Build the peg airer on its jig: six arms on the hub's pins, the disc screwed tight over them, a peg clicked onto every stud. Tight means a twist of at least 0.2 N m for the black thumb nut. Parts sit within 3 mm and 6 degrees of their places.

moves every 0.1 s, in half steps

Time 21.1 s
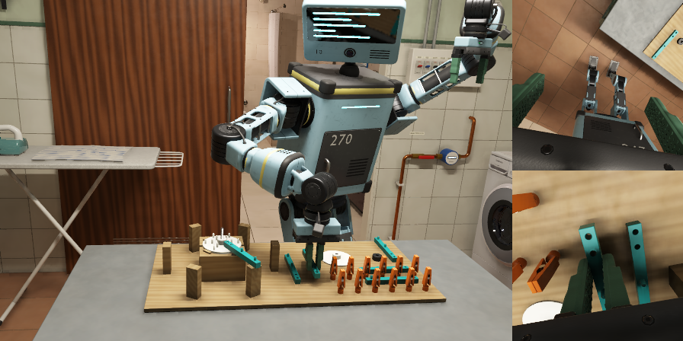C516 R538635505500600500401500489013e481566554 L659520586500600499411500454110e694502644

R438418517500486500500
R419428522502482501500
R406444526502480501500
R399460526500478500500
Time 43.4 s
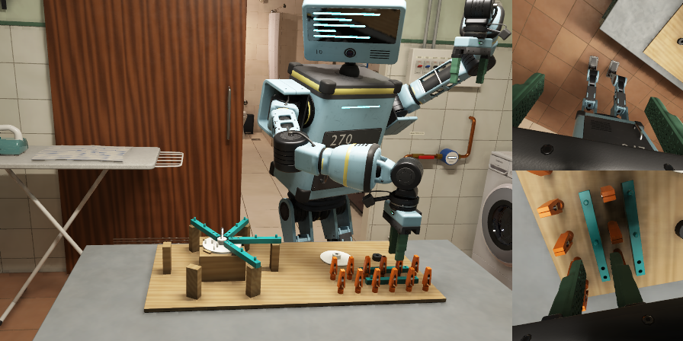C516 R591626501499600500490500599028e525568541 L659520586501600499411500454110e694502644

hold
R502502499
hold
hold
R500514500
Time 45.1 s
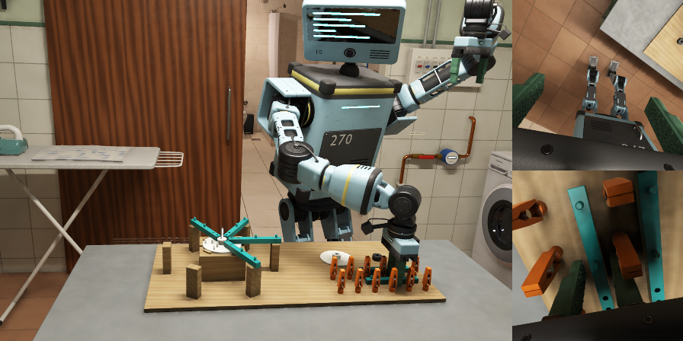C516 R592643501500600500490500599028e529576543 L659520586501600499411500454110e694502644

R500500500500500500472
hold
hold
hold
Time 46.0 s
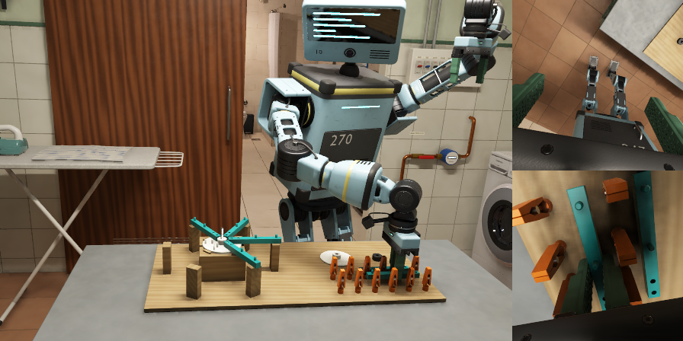C516 R592638501500600499490501599013e528574543 L659520586501600499411500454110e694502644

R498434501
R498430499
R494434500502498501500
R477442498501494502500
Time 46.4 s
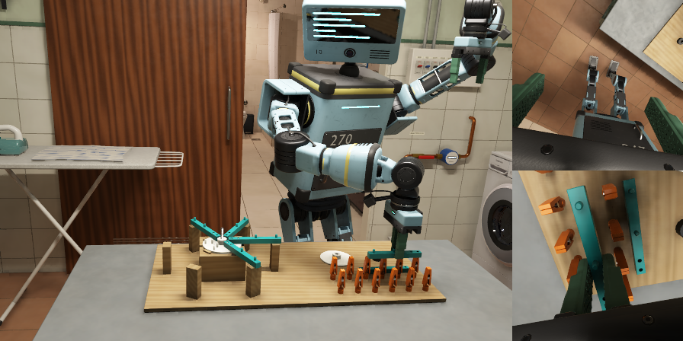C516 R591623501499600500489500599013e526568541 L659520586500600499411500454110e694502644

R458452497500490500500
R432460496500484500500
R415466494500478500500
R401474494502474499500
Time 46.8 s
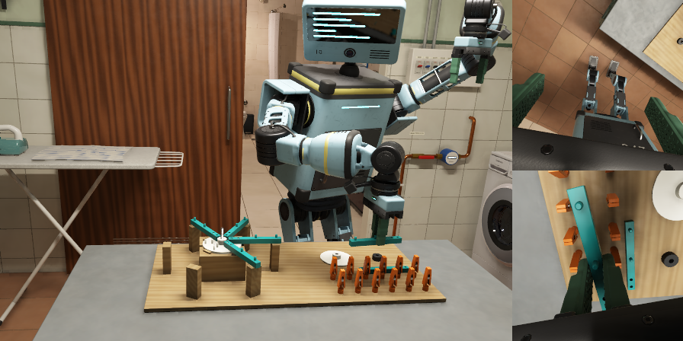C516 R575615500500600499475500597013e513564542 L659520586500600499411500454110e694502644

R395480494502474499500
R394484492500474500500
R392488492501474502500
R392492492501472502500
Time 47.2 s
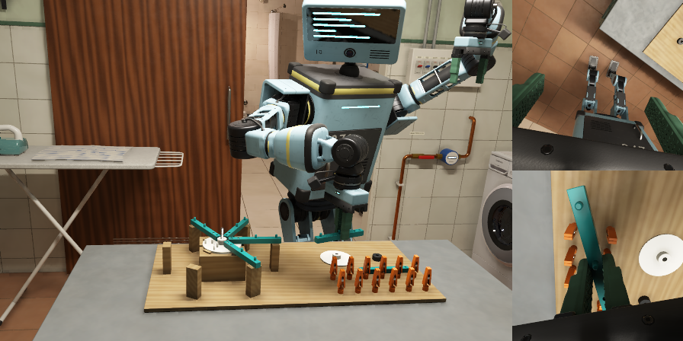C516 R551612498499600500456500590013e494561546 L659520586500600499411500454110e694502644

R394494492500472500500
R394496492500474500500
R393500494500474500500
R395502494501474502500
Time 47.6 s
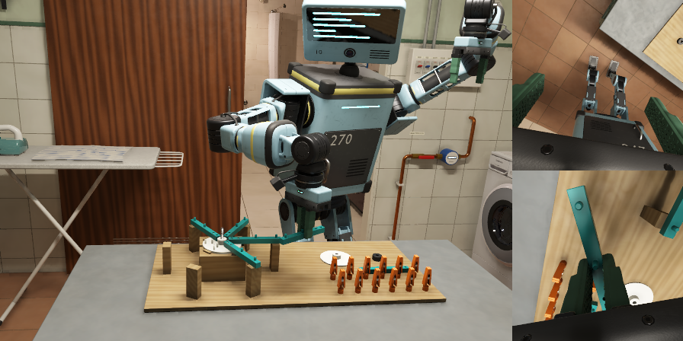C516 R528611497500600500439500579013e479559554 L659520586500600499411500454110e694502644

R392502492501474502500
R392504492500474500500
R392508492500472500500
R392510492500472500500
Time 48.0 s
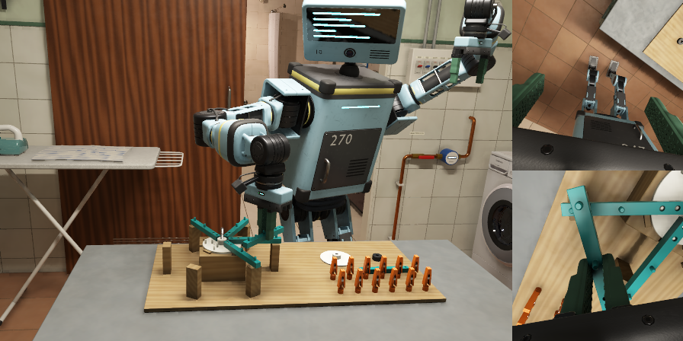C516 R505612496500600500424500565013e469558562 L659520586500600499411500454110e694502644

R394510492500474500500
R394512492500474500500
R398514493500474500500
R409516494501476502500
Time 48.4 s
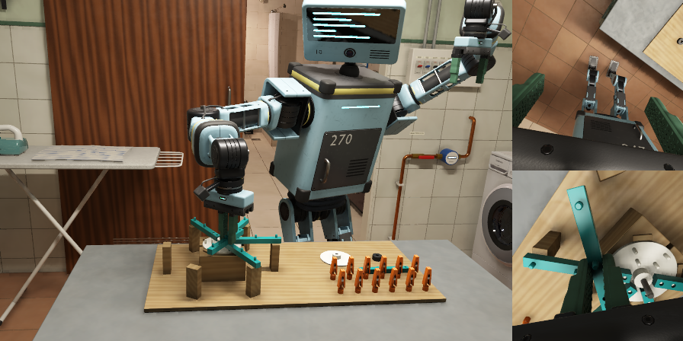C516 R482615494500600501413500549013e463556568 L659520586500600499411500454110e694502644

R426516495499482502500
R449514497498486501500
R470510498500492500500
R487506499
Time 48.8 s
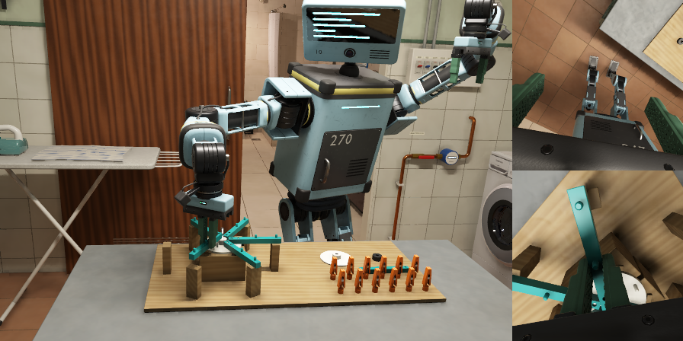C516 R472618494500600500409499542013e462556570 L659520586501600499411500454110e694502644

hold
R500500500
hold
R500500500
R500504500
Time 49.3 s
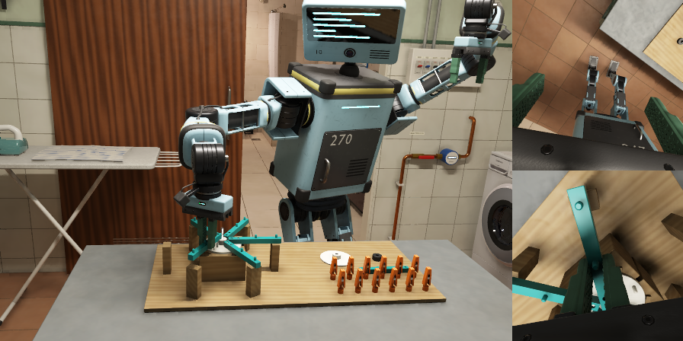C516 R472618494499600500409499542013e462557569 L659520586501600499411500454110e694502644

R500510500
R500514500
R499514498
R499514498
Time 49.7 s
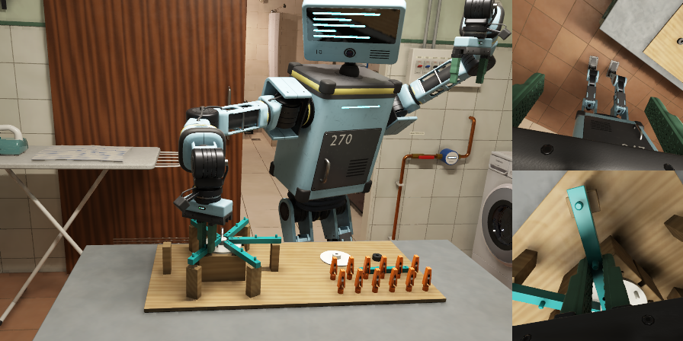C516 R472621493499600500409499542013e462557569 L659520586501600499411500454110e694502644

R500514500
R500512500
R500510500
hold
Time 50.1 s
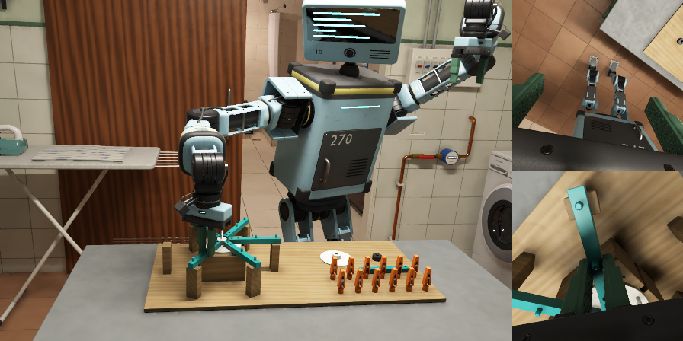C516 R472623494499600500409499542013e462558569 L659520586501600499411500454110e694502644

hold
hold
R500500500500498500515
hold
R500500500500500500500
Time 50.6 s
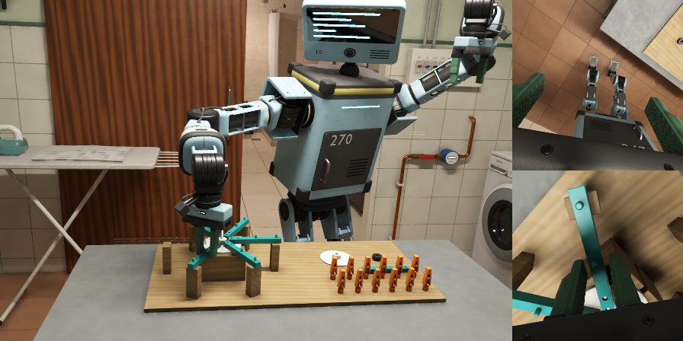C516 R472623494499600500409499541028e462558569 L659520586501600499411500454110e694502644

hold
hold
hold
R500484500
R500470500
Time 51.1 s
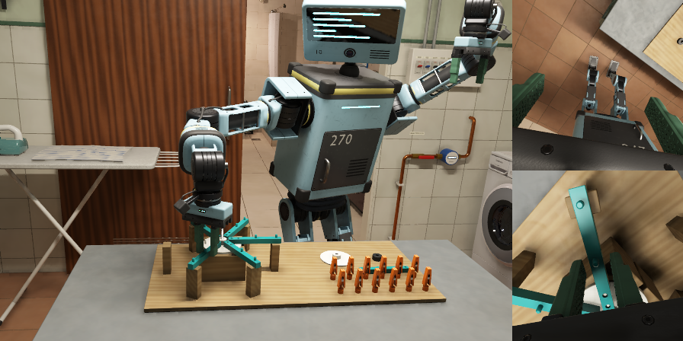C516 R472621493499600500409499541028e462558569 L659520586501600499411500454110e694502644

R507462502500496500500
R518464505500490500500
R535468507500482500500
R552476508500474500500
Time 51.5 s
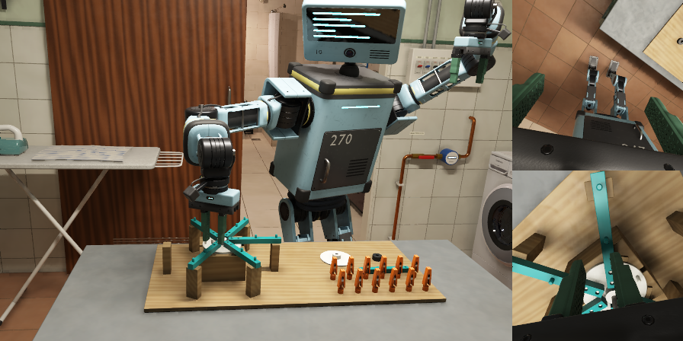C516 R477614495499600500405499532028e462556570 L659520586501600499411500454110e694502644

R574484513500464500500e504492493
R587490515500454500500
R598494519500448500500
R603500519500448500500
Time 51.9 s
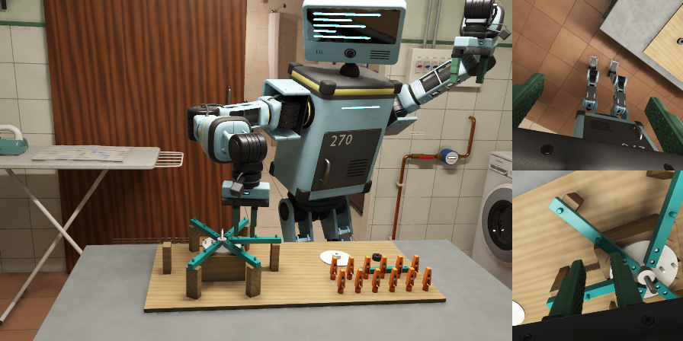C516 R497612498499600500400499497028e463555568 L659520586501600499411500454110e694502644

R605506519502446499500
R605508521502446499500
R605510521500446500500
R605512519500446500500
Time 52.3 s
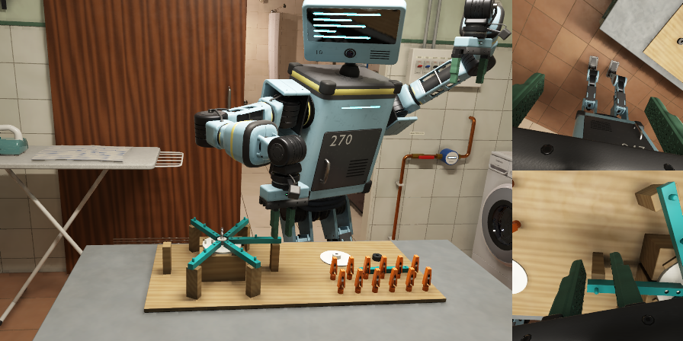C516 R520614502499600500410499457028e469558562 L659520586501600499411500454110e694502644

R605514519502446499500
R607516520501446498500e552510463
R605518519499448498500e554508464
R605516519500446500500
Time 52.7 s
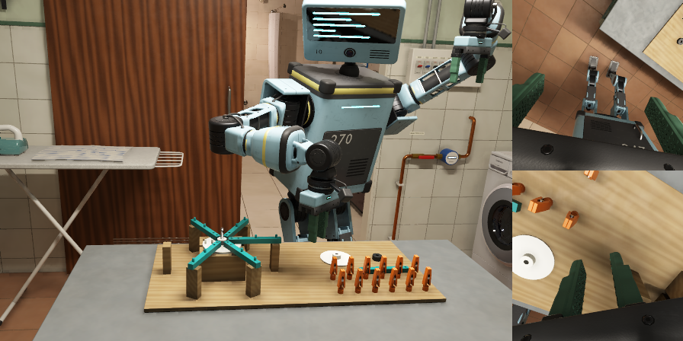C516 R543618506499600500434500425028e480560554 L659520586501600499411500454110e694502644

R605520521500446500500
R607518518500446500500
R605518519500446500500
R605516519500446500500
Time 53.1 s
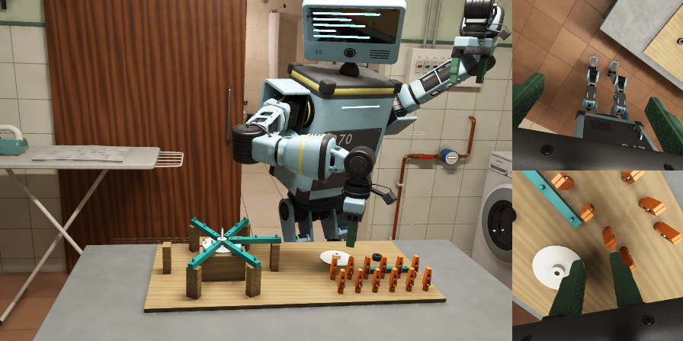C516 R566622510499600500470500404028e496564546 L659520586501600499411500454110e694502644

R601516520499448498500
R592516518499452498500
R578514514500460500500
R561512510500470500500
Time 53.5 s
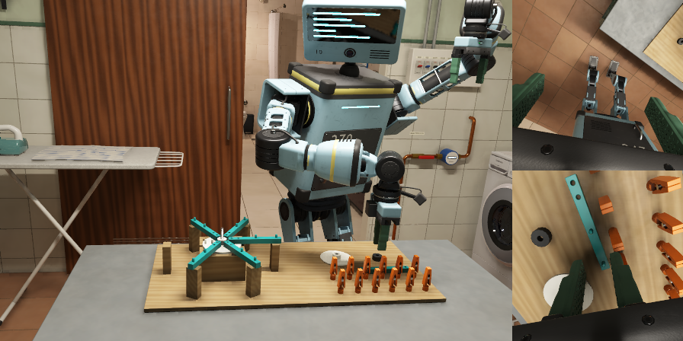C516 R585625514499600500503500400028e513567542 L659520586501600499411500454110e694502644

R542510509499480498500
R524508506499488498500
R511504501500494500500
hold
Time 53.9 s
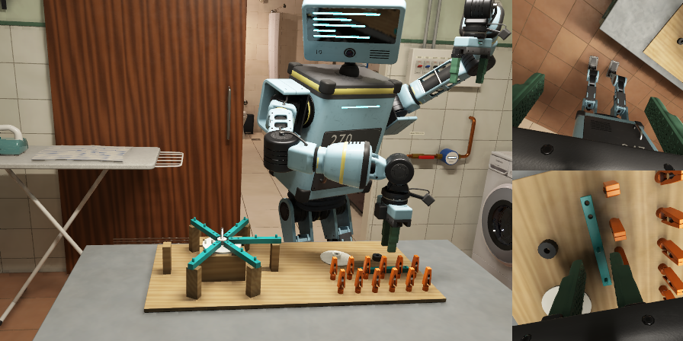C516 R590626515499600500512500401028e518568542 L659520586501600499411500454110e694502644

hold
hold
R498514501
R499528502
R501540502
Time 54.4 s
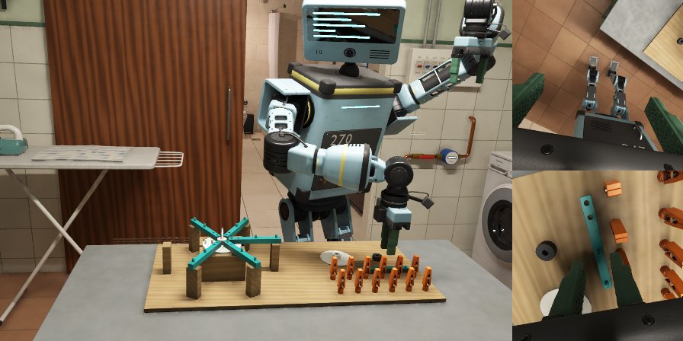C516 R590629515499600500512500401028e518569542 L659520586501600499411500454110e694502644

R502544499
R500542500
R500540500
R500532500
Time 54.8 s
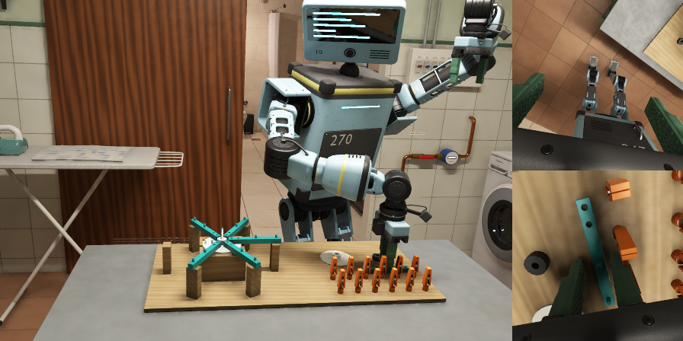C516 R590638515499600500512500401028e519573543 L659520586501600499411500454110e694502644

R500524500
R500516500
R500512500
R500508500
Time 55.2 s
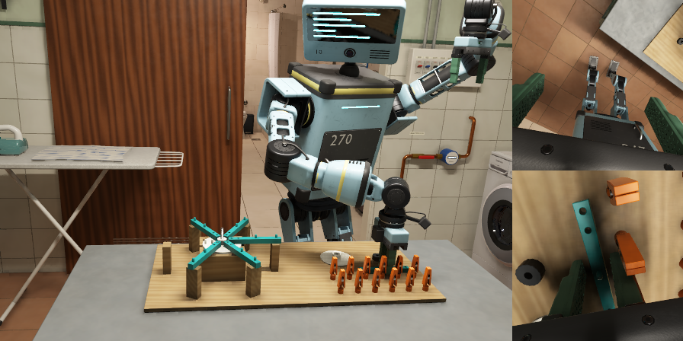C516 R590642515499600500512500401028e520575543 L659520586501600499411500454110e694502644

R500506500
hold
hold
R500500500500500500472
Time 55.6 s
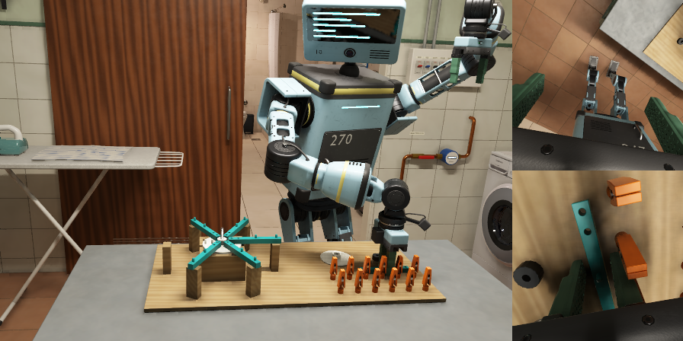C516 R590643515499600500512500401028e520575543 L659520586501600499411500454110e694502644

hold
hold
hold
hold
hold
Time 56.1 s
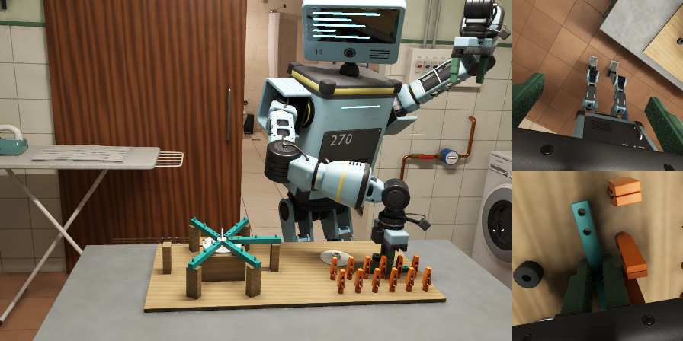C516 R590643515499600500512500401013e520575543 L659520586501600499411500454110e694502644

R500482500
R500464500
R500450500
R498446501e493470491
